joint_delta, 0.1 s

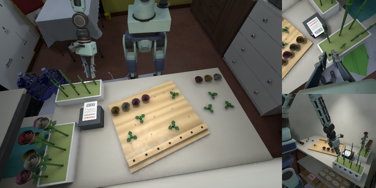R joints 75 36 26 125 23 3 -65, 385 -333 942, 41 -10 -91, -23 -97 0, 20. Torso joints 450. Base. Camera 904 -18 1524, -53 -3 -85, 2 100 -5

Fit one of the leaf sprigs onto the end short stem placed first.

R495457497508505531513500 B500500500
